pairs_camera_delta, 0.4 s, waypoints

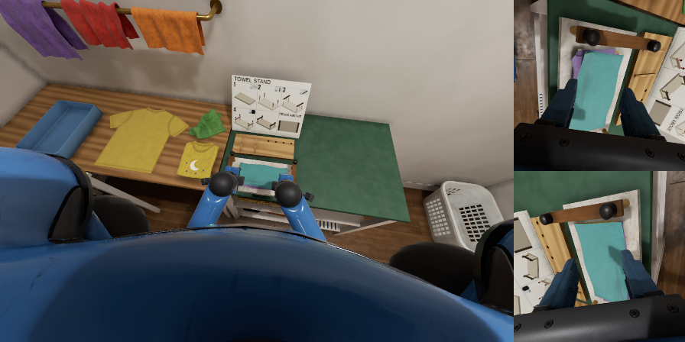R 108 53 719, 8 -7 99, -14 99 8, 57. L -87 26 733, 8 -6 100, 14 -99 -7, 57. Base. Head 8 64. Camera 824, 0 -44 -90

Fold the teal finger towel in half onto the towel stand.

R: position x=-1 y=-7 z=-10 rotation rx=-1.9 ry=-0.4 rz=+0.1 grip=+3 | L: position x=+0 y=-7 z=-10 rotation rx=-1.9 ry=-0.1 rz=+0.0 grip=+3 | base forward=+0 left=+0 turn_left=+0.0
